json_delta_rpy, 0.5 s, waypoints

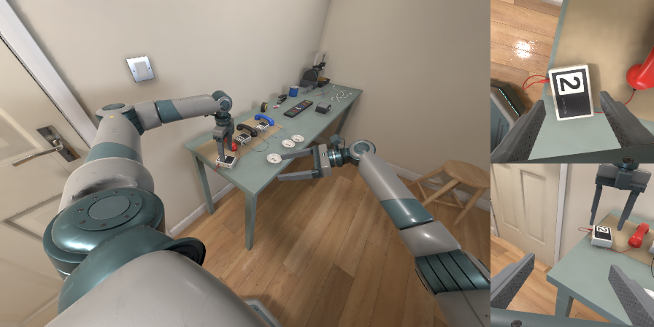R 565 260 918, -42 80 -44, 88 47 0, 110. L 526 552 851, -1 0 -100, 92 40 -1, 81. Camera 118 59 1366, 55 49 -68, 67 -75 0

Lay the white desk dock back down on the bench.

{"right": {"position": {"x": -0.2, "y": 0.1, "z": 0.4}, "rotation": {"roll": 0.1, "pitch": -0.1, "yaw": 0.0}}, "left": {"position": {"x": 0.0, "y": 0.5, "z": 64.4}, "rotation": {"roll": -0.2, "pitch": -0.3, "yaw": 0.0}}}
